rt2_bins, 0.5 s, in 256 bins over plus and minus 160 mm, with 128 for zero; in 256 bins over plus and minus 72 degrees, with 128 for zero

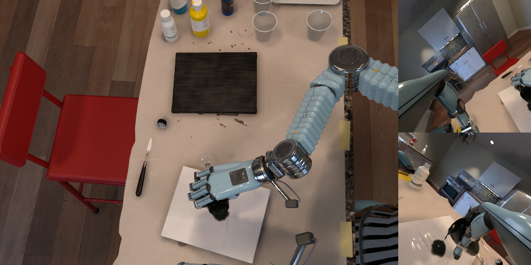R 612 -39 100, 16 6 -99, 94 30 17, 57, tips 16 42 128, 24 115 127, 7 116 128, -11 113 123, -28 113 106. L 580 149 310, 0 0 -100, -100 0 0, 108, tips 16 -23 126, 25 -155 127, 6 -155 127, -11 -156 122, -28 -156 103. Camera 533 149 1148, 12 -33 -94, -99 -10 -9

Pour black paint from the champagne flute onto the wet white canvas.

0 128 128 124 124 126 128 156 128 128 128 128 128 128 128 128 128 128 128 128 128 128 128 128 128 128 128 128 128 0 128 128 128 128 128 128 128 128 128 128 128 128 128 128 128
